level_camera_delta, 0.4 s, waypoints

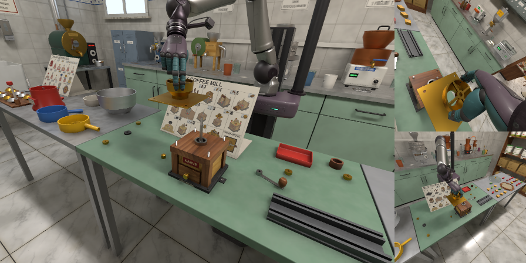R -48 118 576, 0 100 1, 1 1 -100, 77, tips 15 2 125, 25 93 125, 6 94 125, -10 41 59, -20 37 55. Base. Camera 419, 2 45 89, 100 -4 0

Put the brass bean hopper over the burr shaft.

R572551445500501500486t502543494i497478500m500478497r500500500l501500500 B500500500
